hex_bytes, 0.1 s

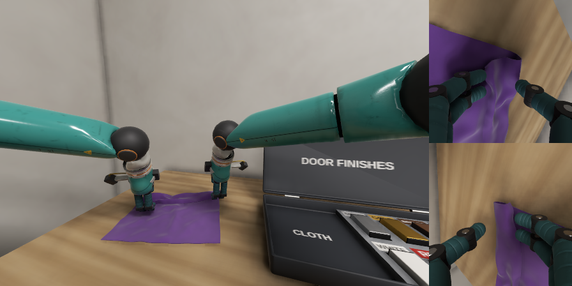R 2 219 475, -12 81 57, 17 58 -79, 36, tips 0 -27 145, 12 25 146, -12 26 147. L -206 231 429, -14 81 58, -18 -59 79, 35, tips 0 27 146, 12 -25 147, -12 -25 147. Base. Camera 266, 0 14 99, 100 0 0

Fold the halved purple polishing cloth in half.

7FE7EB79D7BA7FC814B4E8008008008008008008008008008008197AF8487F980DB69800800800800800800800800800800800800
